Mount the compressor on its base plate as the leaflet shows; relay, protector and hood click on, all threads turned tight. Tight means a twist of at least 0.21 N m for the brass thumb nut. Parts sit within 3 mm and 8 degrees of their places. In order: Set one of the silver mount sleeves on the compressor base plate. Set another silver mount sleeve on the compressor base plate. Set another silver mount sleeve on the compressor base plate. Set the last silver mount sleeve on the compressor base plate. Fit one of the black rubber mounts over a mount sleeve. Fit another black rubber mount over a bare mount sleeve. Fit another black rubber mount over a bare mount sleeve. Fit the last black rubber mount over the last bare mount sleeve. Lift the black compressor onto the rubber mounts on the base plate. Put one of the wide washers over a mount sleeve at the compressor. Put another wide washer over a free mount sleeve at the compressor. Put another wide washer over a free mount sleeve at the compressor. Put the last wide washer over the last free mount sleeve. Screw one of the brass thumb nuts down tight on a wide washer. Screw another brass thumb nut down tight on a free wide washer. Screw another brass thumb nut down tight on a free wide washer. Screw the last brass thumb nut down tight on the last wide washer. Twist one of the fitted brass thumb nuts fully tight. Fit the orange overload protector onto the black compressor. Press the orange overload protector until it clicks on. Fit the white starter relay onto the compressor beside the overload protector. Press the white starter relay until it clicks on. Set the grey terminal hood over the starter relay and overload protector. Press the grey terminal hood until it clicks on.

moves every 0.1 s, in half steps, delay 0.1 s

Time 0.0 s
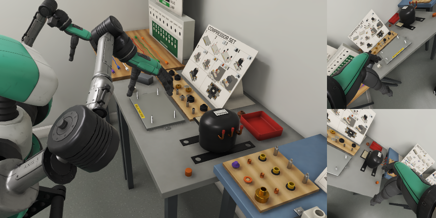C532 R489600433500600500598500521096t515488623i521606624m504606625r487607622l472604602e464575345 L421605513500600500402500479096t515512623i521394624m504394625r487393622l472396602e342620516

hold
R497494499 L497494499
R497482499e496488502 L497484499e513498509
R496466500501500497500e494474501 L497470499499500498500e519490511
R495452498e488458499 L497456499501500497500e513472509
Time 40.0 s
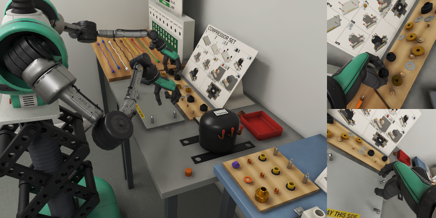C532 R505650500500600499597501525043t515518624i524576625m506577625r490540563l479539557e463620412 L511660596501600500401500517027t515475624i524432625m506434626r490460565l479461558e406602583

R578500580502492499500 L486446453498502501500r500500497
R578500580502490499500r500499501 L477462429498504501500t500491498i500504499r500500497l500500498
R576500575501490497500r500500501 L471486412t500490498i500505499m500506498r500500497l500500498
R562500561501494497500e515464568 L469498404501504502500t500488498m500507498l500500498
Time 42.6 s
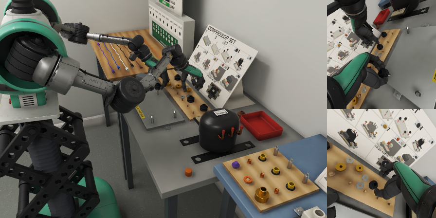C532 R532650526500600500594500535045t515517624i524577625m506577625r490540566l479539559e470609441 L493654541500600500403500525026t515475624i524434625m506435625r490457556l478458551e395606587

L503510501
hold
L499504503
R500504500 L493504503
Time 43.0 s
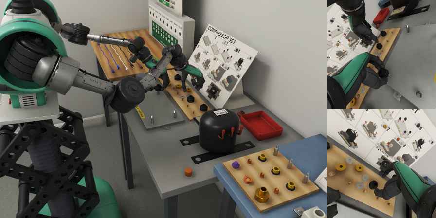C532 R531650526500600500594500535045t515517624i524577625m506577625r490540566l479539559e470609441 L493655541500600500403500525026t515475624i524434625m506435625r490457556l478458551e395606586

R500522500 L492506497
R498544501 L496506491
R498554501 L504506494
R499550498t500503500i500498500m500497500 L509502500
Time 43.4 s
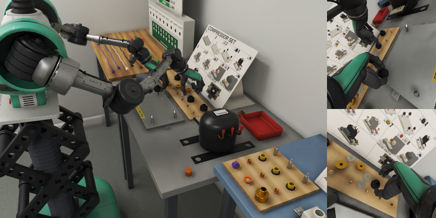C532 R531657527500600500594500535045t515517624i524577625m506577625r490540566l479539559e468611442 L493656540500600500403500525027t515475624i524433625m506434625r490457556l478458551e395607586

R499534498t500505500i500496500m500495500 L505500502
R498520501t500505500i500496500 L498498501
Rt500504500i500496500m500495500 L496498502
Rt500504500i500496500m500495500
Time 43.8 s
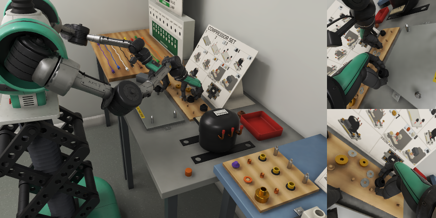C532 R531662526500600500594500535036t515521624i524573625m506572625r490540566l479539559e467612442 L493656541500600500403500525027t515476624i524434625m506435625r490457556l478458551e395607586

R500498500t500504500i500496500m500495500
Rt500504500i500496500m500495500
Rt500499500i500496500m500501500
Rt500499500i500496501m500501500
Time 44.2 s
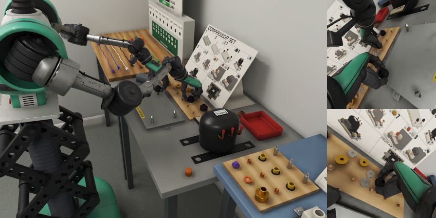C532 R531662526500600500594500535029t515524625i524568625m506568626r490540566l479539559e467612442 L493656541500600500403500525027t515476624i524434625m506435625r490457556l478458551e395607586

R500494500i500496501
R500486500i500495500
R499468498t500502499i500498499m500499499
R495454494t500508499i500497499m500497499r500500499l500501499
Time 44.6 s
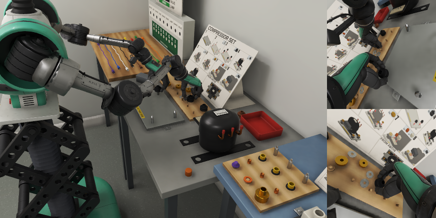C532 R531660526500600500594500535030t515522625i524564626m506569626r490540566l479539559e467612442 L493656541500600500403500525027t515476624i524434625m506435625r490457556l478458551e395607586

R479446475500504500500r500500497l500500498
R460450453500506500500t501507499l501500497e507510441
R442468430500508500500t501507499i499495499m500497499r500500497l501500497e500520420 Lt501487498i499504499m501507498
R432488417498508501500t501508498m500496499r500500497e489526412
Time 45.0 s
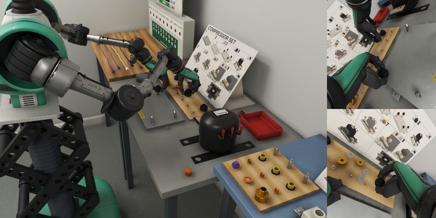C532 R526650520501600501595499532027t515525624i524565626m506568625r490540563l479539557e469613435 L493656541500600500403500525027t515476624i524434625m506435625r490457556l478458551e395607586

R427500413498510501500t501509498i499494498m500495499l500500498e479528410
R426502416499510503500t501510498r500500497l500500498e476524414
R426500416499510503500t501511497i499494498m500495498l500501498e473518415
R425500414498510501500t501512497r500500497l500501498e470512415
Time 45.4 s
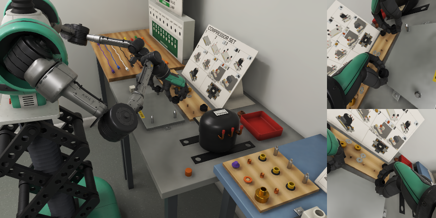C532 R511650503501600501597499526025t515525624i524564625m506567625r491540560l479539554e465618417 L493656541500600500403500525027t515476625i524433625m507434625r490457556l478458551e395607586

R425500414498508501500l500501498
R429502416499508503500r499501498l500501498
R443502432499508503500
R456502450498506501500
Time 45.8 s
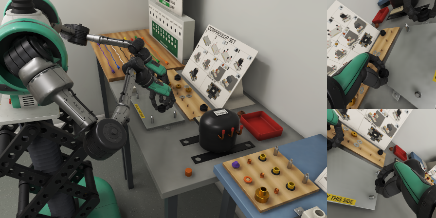C532 R495650484501600501598499519024t515526624i524564625m507567625r490541557l478541552e457619396 L493656541500600500403500525027t515476625i524433625m507434625r490457556l478458551e395607586

R476500474r500501499l500501499
R491500491t501509498
Rt501507499i499496499m500497499r500502499 Lt502487497
hold
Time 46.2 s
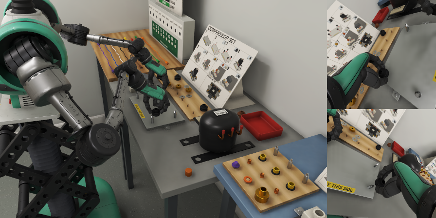C532 R492650481501600500598499518025t515525624i524564625m507567625r490542556l478542551e455619393 L493656541500600500403500525027t515476625i524433625m507434625r490457556l478458551e395607586

hold
Rt501508498
hold
hold
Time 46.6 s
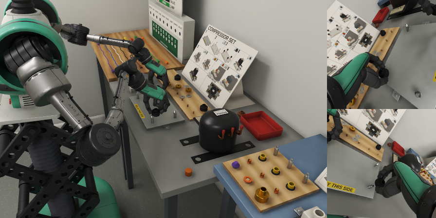C532 R492650481500600500598500518025t515525624i524564625m507567625r490543556l478542551e455619393 L493656541500600500403500525027t516475625i524433625m507434625r490457556l478458551e395607586

R488500508495500498500 L500510500
R478502515491500495500 L500520500
R476506516 L498524501
R482510513 L498522501t500491498i499504499m499506498
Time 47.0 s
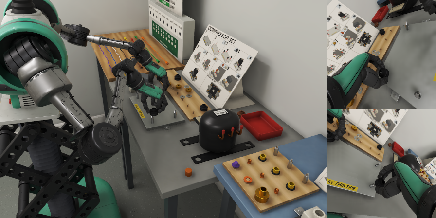C532 R489650483502600496598498518025t515525624i524564625m507567625r490543556l478542551e456620396 L493659541500600500403500525027t516475625i524433625m507434625r490457556l478458551e395607586

R489514505498500501500 L500516500t500497499i500501499m500502499
R499520498 Lt500501500i500499500m500499500
R503520496 Lt500501500m501498500
R502516499 Lt500501500i500498500m500498500
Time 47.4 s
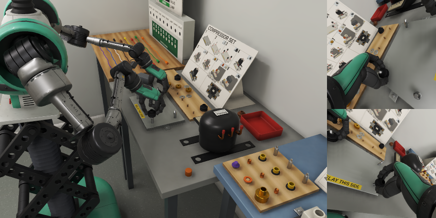C532 R488654483502600495598499518025t515525624i524564625m507567625r490543556l478542551e455622397 L493662541500600500403500525030t516477625i524432625m507433625r490457556l478458551e394609585

R503510501 Lt500502500i500497500m500497500
R505506502 L498498501t500505500i500494500m500493500r500501501l500501501
R499502503 L500480500t499505500r500501502l500500503
R493500503e504498503 L501458502500498500500t499502500i500499500m500497500r500502506l500501504
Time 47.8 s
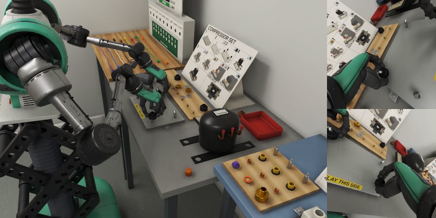C532 R488656484502600495598499518026t515524624i524564625m507567625r490543556l478542551e454622397 L493661541500600500403500525038t516480625i524427625m507428625r490457556l478459552e394609585

R492500497 L509444514500492500500t499502500i500497500m499496500r500501504
R497502490 L517444527500486500500r500501507l501503504
R504502494 L529462546500476500500r500501505l501502503
R509502500 L535484559500468500500r500501503l501501503
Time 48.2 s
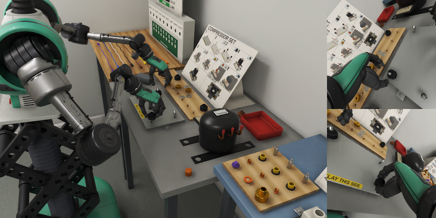C532 R488656483502600495598499518026t515525624i524564625m507568625r490543556l478542551e455622396 L496651545500600500402500518044t515483625i524424625m506423625r490459563l478461557e395606587

R506502504t501510498i499495498m499495498 L539498563500464500500r500500502
R499502503t501508499i499496499m499496499 L541498567502464499500r500500501l500500502
R496500502 L543498566502464499500l500500501
L541500567502462499500e529492491
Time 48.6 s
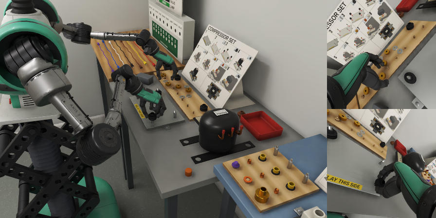C532 R488657483502600495598499518026t516524624i524564625m506567625r490543556l478542551e455622396 L504650558500600500400500493045t515483625i524423625m506423625r490460566l479461559e399605585

L540498565502462499500
L541498567502464499500
L540498565500466500500
L537498562502466499500
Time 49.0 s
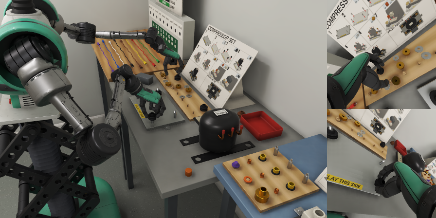C532 R488656483502600495598499518026t516525624i524564625m506568625r490543556l478542551e455622396 L512650572500600500406500467045t515483625i524423625m506423625r490460566l478461560e405604583

L531498552502470499500
Rt499508498 L523500538502478499500
L511498519
L503498505
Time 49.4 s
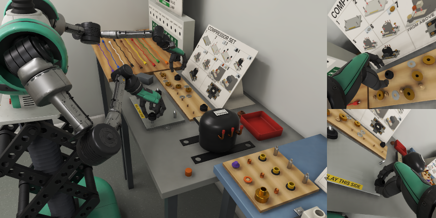C532 R488656483502600495598499518026t515525624i524564625m506568625r490543556l478542551e455622396 L518650582500600500414500450045t515483625i524423625m506423625r490460566l478461560e411603579

hold
L500500500500500500500
hold
hold
hold
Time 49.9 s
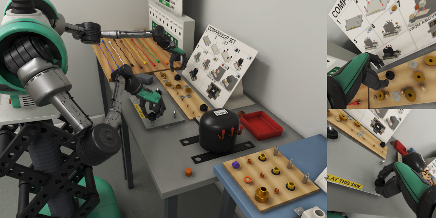C532 R488656483502600495598499518026t515525624i524564625m506568625r490543556l478542551e455622396 L518650582500600500414500449045t515483625i524423625m506423625r490460566l478461560e412603579

R500510500 L499522498
R500520500 L502546499
R499524498 L502556499
R499522498t501506499i500497499 L500548500t500496500i500502501m500503500
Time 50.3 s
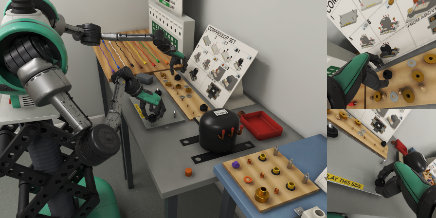C532 R488659483502600495598499518026t515525624i524564625m506568625r490543556l478542551e454622396 L518656582500600500414500449045t515483625i524423625m506423625r490460566l478461560e412604578

R500516500t500502500i500499500m500499500 L499534498t500494500i500504501m500505500
R500508500t500499500i500501500m500501500 L500520500i500505500m500505500
Rt500499500i500502500m500502500 L501506502t500495500i500507500m500505500
R500500500t500499500i500502500m500502500 Lt500495500i500507500m500505500
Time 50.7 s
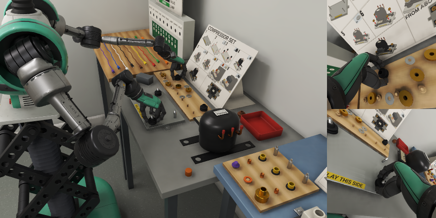C532 R488662483502600495598499518029t515523625i524565626m506568625r490543556l478542551e453623396 L519662582500600500414500449035t515478625i524428626m506428625r490460566l478461560e412607576

Rt500498500i500503500m500503500 Lt500495500i500506500m500505500
R498496501t500495500i500507500m500505500r500499501l500499501 Lt500494500i500507500m500505500
R498478501t500496500i500508500m500504500r500499502 Lt500497499i499503499m500501499
R503458501t500499500i500504500m500501500r500498506l501498505 Lt500492498i499504499m500502499r500500499l500500499
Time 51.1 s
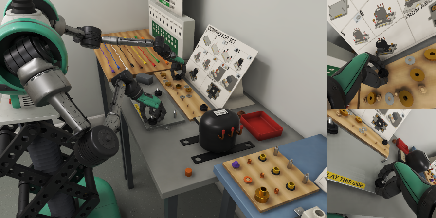C532 R488661483502600495598499518037t515520624i524570626m506573625r490542556l478541551e453623396 L519662582500600500414500449028t515476625i525434626m506432626r490460566l478461560e412607576

R519444507500494500500t500498500i500505500m501503500r500499504l501499504 L500494500t501487496i499506498m500504498r500500497l501500497
R538444515500484500500l501498504e530476508 L500486500t501486496m500506498
R564462527501474502500r500498503l501498503e533472509 L500470500i499508498m500507498r500500497l501499497
R581486534501468502500r500498503e530474512 L496458497r500500497l501499497
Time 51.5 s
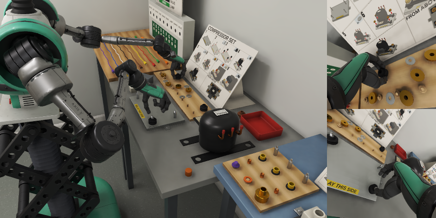C532 R495650486502600495596499528044t515518624i524577626m507576625r490540562l479538556e459619398 L518659582500600500414500449025t515473624i524434626m506432625r490460563l479461556e412606576

R587498538503464501500r500499503l500500502e527478516 L482448480
R589500537503464501500 L462448463r500500497l500500498
R591500536503464501500r500501502 L443466445e459500531
R590498539503464501500l500501501 L430486434r500499497l500500498
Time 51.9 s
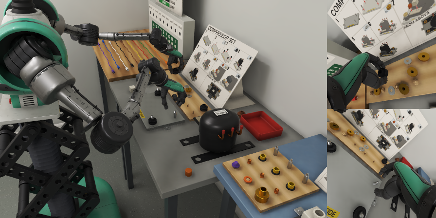C532 R511650493502600497587500549044t515517624i524577626m507576625r490539564l479538558e463615401 L514650577500600500414500449025t515473624i524434626m506433625r490460560l479460554e409605580

R590500539503462501500 L423500426
R590500539504462503500 L423500426
R591500538503464501500 L424502425r499499498l500499499
R586500536504466500500 L424502425
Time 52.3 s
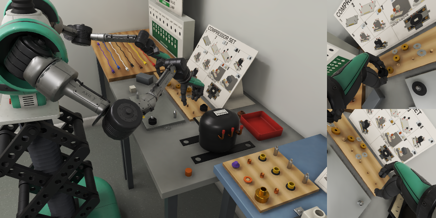C532 R530650501500600498571501570044t515517624i524577626m507576625r490540566l479539559e470611410 L498649562501600501414501449025t515473624i524434626m506433625r490459558l479460552e399607584

R570502531504472500500 L423502426e472508507
R551502522502478499500 L423500426e476506505
R528500511 L423500426t502488497r500498499l500499499e480510501
R511500504502496499500 L428500428e484514494
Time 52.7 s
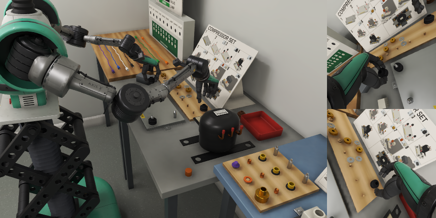C532 R543650507500600500557500582044t515517624i524577626m507576625r490540566l479539559e474605423 L483649547500600501414501449025t515473624i524434626m506433625r490458556l478459551e393609586

L440502440e490514494
L456500455
L475502476
hold
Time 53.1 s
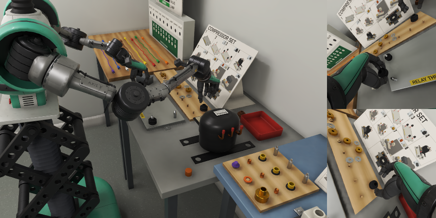C532 R544650507500600501557500582044t515517624i524577626m507576625r490540566l479539559e475605425 L471650536500600500414500449025t515473624i524434626m506433625r490457556l478458551e390611585

hold
hold
hold
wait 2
R500522500 L494500487
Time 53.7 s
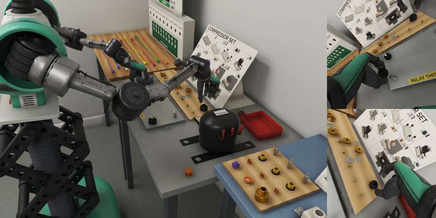C532 R544650507500600500557500582044t515517624i524577626m507576625r490540566l479539559e475605425 L471650536500600500414500450025t515473624i524434626m506433625r490457556l478458551e390612585

R502544499 L490502474
R500556500 L488506470
R500550500t500503500i500497500m500498500 L489508477
R500534500t500505500i500495500m500495500 L495514489
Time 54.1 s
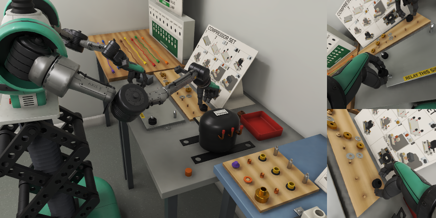C532 R544658507500600500557500582044t515517624i524577626m507576625r490540566l479539559e473607426 L469651532500600500414500450025t515473624i524434626m506433625r490457556l478458551e391613583

R500520500t500505500i500494500 L498520501
Rt500505500i500494500m500495500 L500520504
Rt500504500i500494500m500495500 L499516503
Rt500504500i500494500m500495500 L503510501
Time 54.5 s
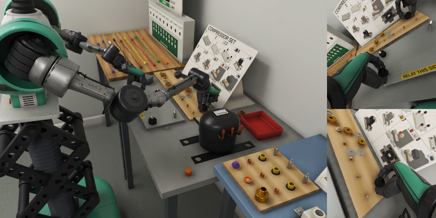C532 R544662507500600500557500582032t515523625i524570626m507571625r490540566l479539559e472608427 L469654531500600500414500450025t515473624i524434626m506433625r490457556l478458551e390615582

Rt500505500i500494500m500495500 L505506502
Rt500500499i500494500m500501500 L499502503
Rt501505499i499498499m500499499 L493500503
R500494500t501511497i499497498m499496498r500500498l500500498 L492502497
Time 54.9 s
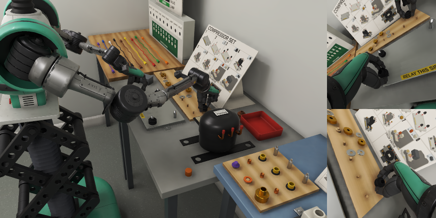C532 R544662507500600500557500582029t515523625i524565626m507568625r490540566l479539559e472608427 L469656532500600500414500450026t515474624i524434626m506433625r490457556l478458551e390615582

R500486500r500500497l501500497 L497502490
R500472500t501508498m500497499 L505502491
R495460498t501508499i499495499m500496499r500500497l501501497 L508502498
R479448488r500500497 L503502501
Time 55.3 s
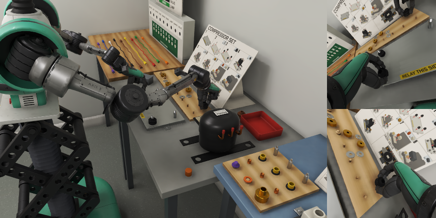C532 R544659507500600500557500582026t515526624i524566625m506568625r490540563l479539556e473608427 L469656531499600500414500449026t515474624i524434626m506432625r490457556l478458551e390615582

R458446478l500500498 L496500502
R435464467t500509498r500500497l500500498e492506424
R418484459t500511498m500496499l500500498
R410500455t500512497i499494498m500495498r500501497l500501498 L500500500
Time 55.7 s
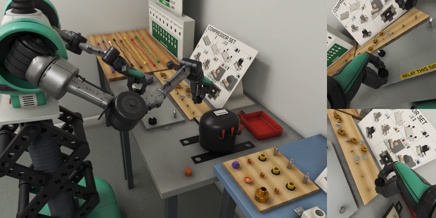C532 R534650502501600501557499582026t515525624i524565625m506568625r490540559l479540554e472608416 L469656531500600500414500450026t515475624i524434626m506433625r490457556l478458551e390615582

R413500457t501512497l500501498
R428500466
R448500474498500501500r499501499l500501499
R472502487
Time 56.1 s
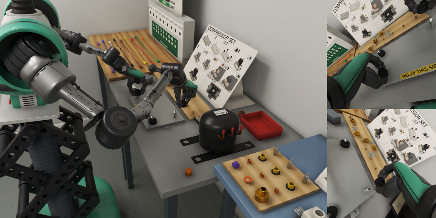C532 R518649494501600501557499582025t515526624i523565625m506567625r490541557l478541551e467610400 L469656531500600500414500450026t515475624i524434626m506433625r490457556l478458551e390616582

R489502496
Rr500502499
hold
hold
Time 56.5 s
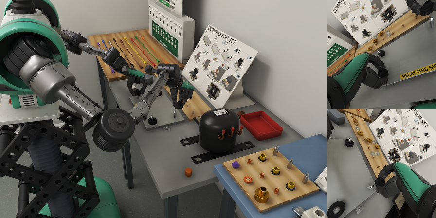C532 R516650493500600500557500582025t515526624i523565625m506567625r490543556l478542551e466611398 L469656531500600500414500450026t515475624i524434626m506433625r490457556l478458551e390616582

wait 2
R488500494 L500508500
R475502490 L500518500
R472506489 L497524499
R478508491 L497522499t501490498i499506498m500504498
